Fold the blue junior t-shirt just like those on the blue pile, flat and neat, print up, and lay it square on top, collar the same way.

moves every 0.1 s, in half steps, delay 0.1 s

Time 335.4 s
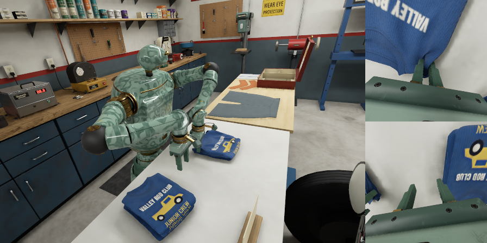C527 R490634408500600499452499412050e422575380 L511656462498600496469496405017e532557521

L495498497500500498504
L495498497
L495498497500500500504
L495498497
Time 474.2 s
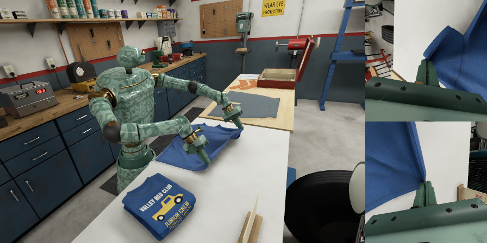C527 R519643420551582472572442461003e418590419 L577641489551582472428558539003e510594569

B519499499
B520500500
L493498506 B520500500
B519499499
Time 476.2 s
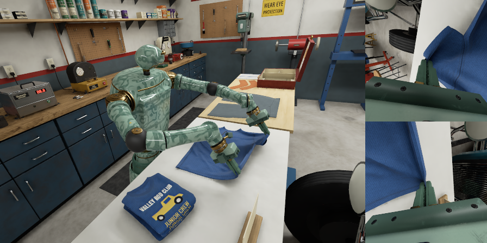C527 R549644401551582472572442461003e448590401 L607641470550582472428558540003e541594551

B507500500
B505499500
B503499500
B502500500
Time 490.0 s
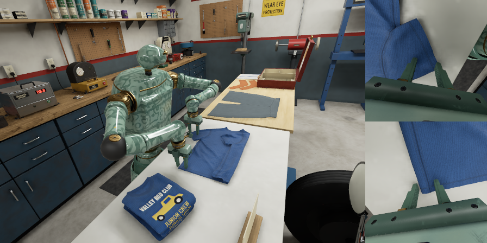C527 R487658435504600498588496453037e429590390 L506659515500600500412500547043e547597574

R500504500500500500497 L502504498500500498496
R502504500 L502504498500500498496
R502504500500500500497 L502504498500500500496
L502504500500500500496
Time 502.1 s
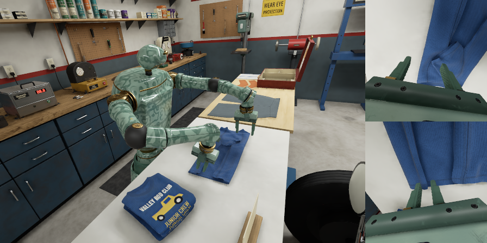C527 R510652421479597512585524454023e449584397 L575639472500600500412500547070e542584540

hold
R498502502500500500496
hold
R496500503500500500496
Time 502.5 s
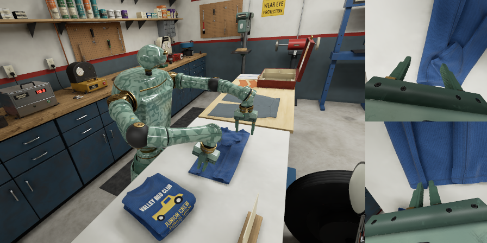C527 R510652420477597513585526454015e450584398 L575638472500600500412500547070e542583541

hold
R496500503500500500497
R496502501
R496502503500500498505
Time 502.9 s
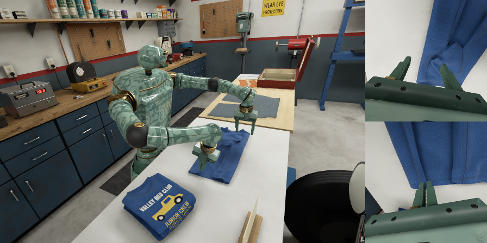C527 R510651421477597513585526454005e451583398 L575638472500600500412500547070e542583541

R499502506497500496500
R500502512497500495518
R504502518494500493500
R507500523494500489518
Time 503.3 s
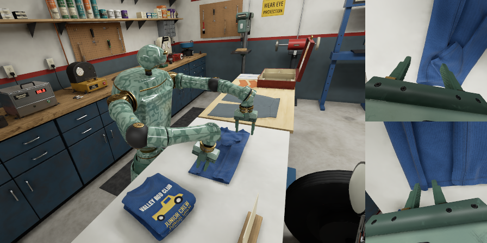C527 R511652422480597511586523454027e450584398 L575638472500600500412500547070e542583540

R508500527493500485500
R505502525492500483509
R505502524493500485500
R504502520493500487500
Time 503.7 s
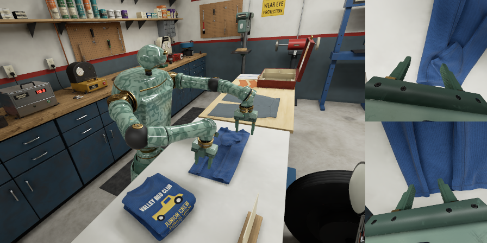C527 R513652427491599505588510453054e449584397 L575638472500600500412500547070e542583540

R503504514494500491500
R500508510497500495500
R500514508499500496500
R499516506499500496500
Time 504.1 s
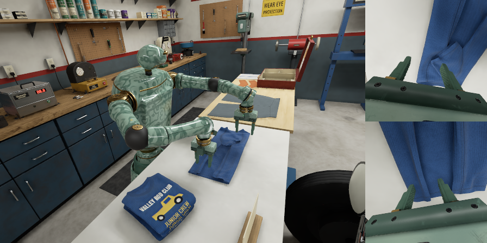C527 R514653430497600502588504453054e449585397 L575638472500600500412500547070e542583540

R499518506497500496500
R499516506497500496500
R499512504
R496508503500500498500
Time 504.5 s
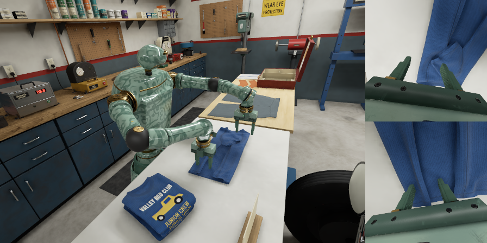C527 R514656431499600500588501452054e449588398 L575638472500600500412500547070e542583540

R496506503
hold
hold
R496500501500500500496
R495502503
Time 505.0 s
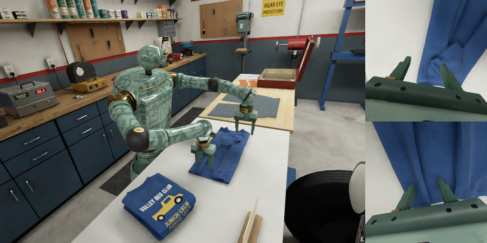C527 R514657431500600500588500452054e449588398 L575638472500600500412500547070e542583541

R491502504500500500496
R489502506
R491502506500500500496
R491502504
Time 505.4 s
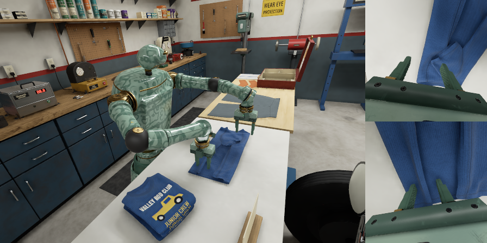C527 R513657431500600500588500453047e449588397 L575638472500600500412500547070e542583541

R489500504500500500496
R489500506
R491500506500500500496
R491502506
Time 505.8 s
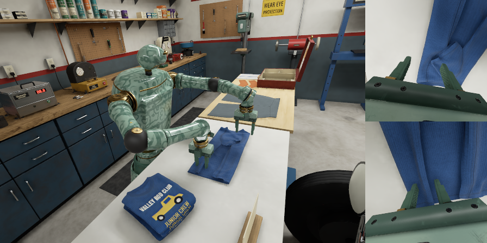C527 R512657432500600500588500453039e448588397 L575638472500600500412500547070e542583541

R489502506500500500496
R489502506
R489500504500500500496
R491500504
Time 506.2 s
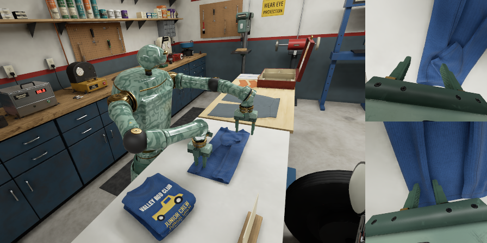C527 R510657433500600500588500453031e447589397 L575638472500600500412500547070e542583540

R491500506498500500496
hold
R496502503500500500496
hold
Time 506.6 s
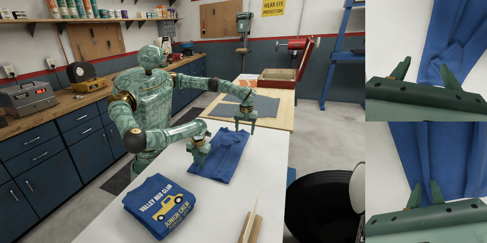C527 R509657434500600500588500453023e447588396 L575638472500600500412500547070e542583540

R498500500500500500496
hold
R496500501500500500496
R496502501
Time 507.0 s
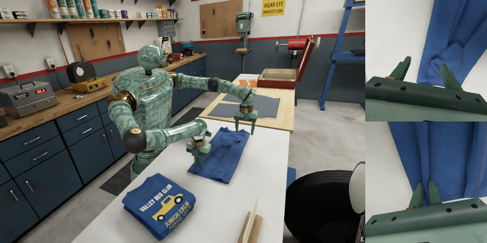C527 R509657434500600500588500453015e447588396 L575638472500600500412500547070e542583540

R496502503500500498497
hold
R498500500500500500497
hold
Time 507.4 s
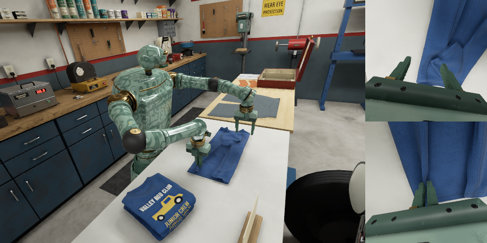C527 R509657434501600500588499453006e446589396 L575638472500600500412500547070e542583540

hold
R496502503
hold
R498500500500500502506
R498496500503500504500
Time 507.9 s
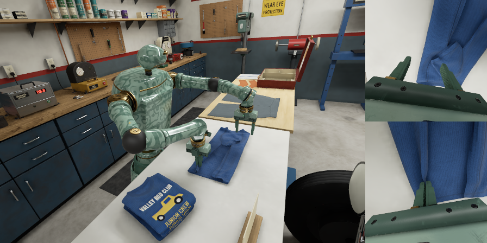C527 R509657434500600500588500453003e446588396 L575638472500600500412500547070e542583540

R500490500503500505500
R502488500504500507500
R502488500504500511500
R504490499507500513500
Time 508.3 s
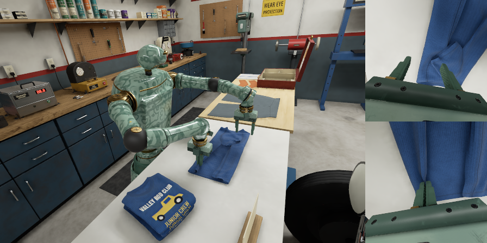C527 R509655433495600503588506453003e448587397 L575638472500600500412500547070e542583540

R505492497509500514500
R505494497507500515500
R505494497507500513500
R508494498506500511500
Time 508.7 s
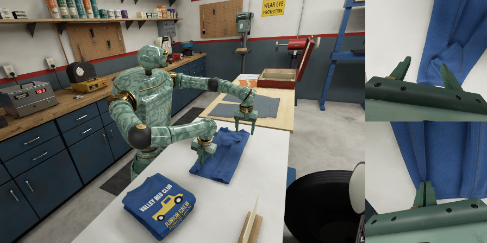C527 R511653432484598509587518453003e452586399 L575638472500600500412500547070e542583541

R505496497504500509500
R502498500504500507500
R500500500
hold
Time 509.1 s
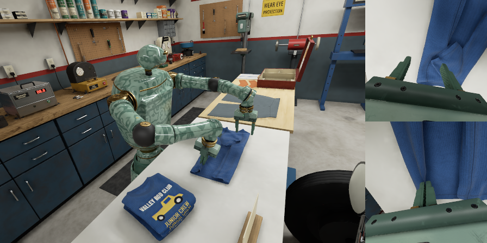C527 R513652432478597512585525454003e455585401 L575638472500600500412500547070e542583541

hold
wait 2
R500500500503500504500
R502502500503500505500
R504502499503500505500
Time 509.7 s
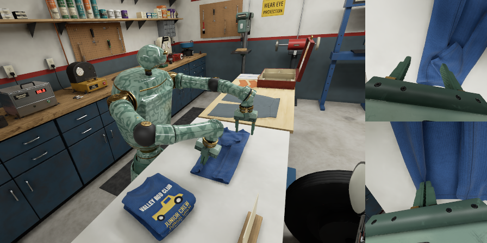C527 R513652431476596513585527454003e456585402 L575638472500600500412500547070e542583541

R505502497501500504517
R509502494496500493500
R513504493490500482530
R516504490487500476500
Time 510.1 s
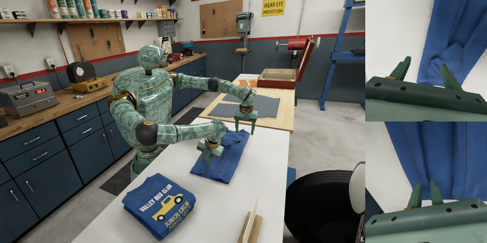C527 R516653430478597512585525454034e458585403 L575638472500600500412500547070e542583541

R520502490487500476519
R524502487490500480500
R526502487490500484510
R524502487493500485500
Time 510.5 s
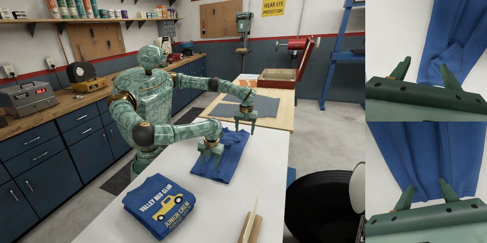C527 R521653427494600503588507453070e455585401 L575638472500600500412500547070e542583541

R522502489494500489500
R516504490
R511502494
R507496494
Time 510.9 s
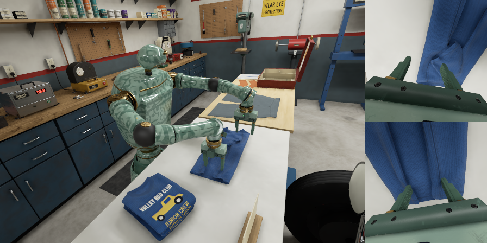C527 R526654424500600500588500452070e456585401 L575638472500600500412500547070e542583541

R505486495
R506474491
R508464488
R509460486
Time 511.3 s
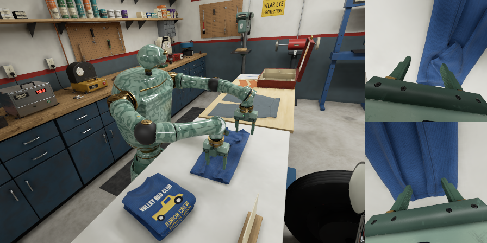C527 R528649422500600500588500453070e457583402 L575638472500600500412500547070e542583541

R509462486
R508470490
R505480493
hold
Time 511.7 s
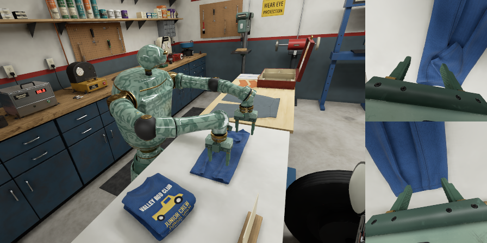C527 R531642419500600500588500452070e458579403 L575638472500600500412500547070e542583541

hold
hold
hold
R496500503500502500500 L491498504500498500500
R496500501500504500500 L484500503500496500500
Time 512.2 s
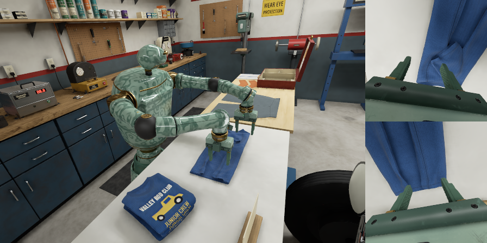C527 R531641419500600500588500452070e458578403 L575638472500600500412500547070e542583541

R498502500500506500500 L480500502500492498500
R498502498500510500500 L473500499500488498500
R498504498502514500500e517520513 L467500499500486500500
R498504498502516500500 L461500498500482500500e493498485
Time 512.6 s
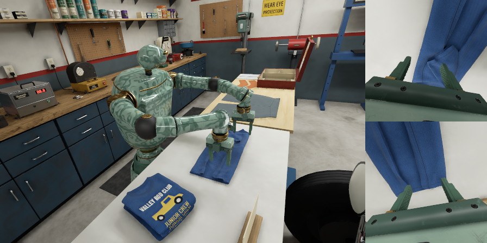C527 R531641418500600500585500447070e458578403 L571638472501600500409501541070e542583542

R498504498500518500500 L454502495498478500500
R500504498500522500500 L452502494498476500500
R499506496500526500500 L450502494500474500500
R499506494500528500500 L445502493500474498500
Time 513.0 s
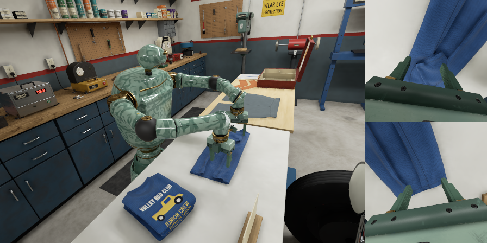C527 R532642417500600501576501435070e458580403 L562639470501600499403501525070e543582543

R501504494500530500500 L441502492500472498500
R501504496502530500500 L443502491500468500500
R501506494502532500500 L443502491498468500500
R501508494500534500500 L441504492498468500500
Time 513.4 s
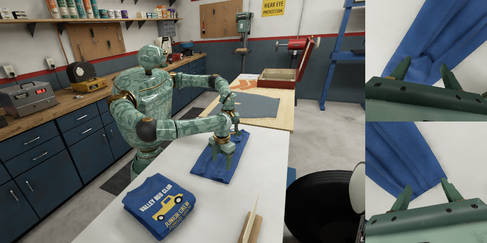C527 R533643416500600502559501419070e459581403 L550639468503600499400503502070e543579543

R501506494500536500500 L441504492500466500500
R501506494502538500500 L443502491500466500500
R500506492502538500500 L447502491500466500500
R501506494500538500500 L451504492500468500500
